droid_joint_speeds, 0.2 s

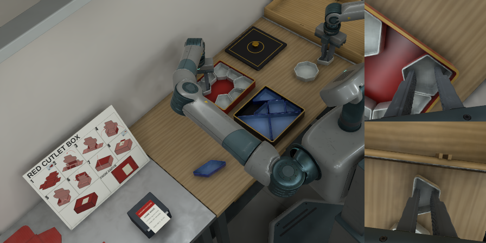R joints 115 68 -124 114 -86 76 125, 515 -429 902, 0 0 -100, -99 -14 0, 20. L joints 102 14 -116 64 -69 75 9, 747 108 915, 0 0 -100, 58 82 0, 36. Torso joints 663. Base. Camera -387 722 2419, 55 -23 -80, -56 -81 -15

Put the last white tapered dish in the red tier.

[0.20, 0.01, 0.12, 0.01, 0.19, 0.26, -0.02, 0.80, 0.18, 0.04, 0.06, 0.06, 0.07, 0.17, 0.01, 0.94, 0.001, 0.000, 0.000, 0.00]
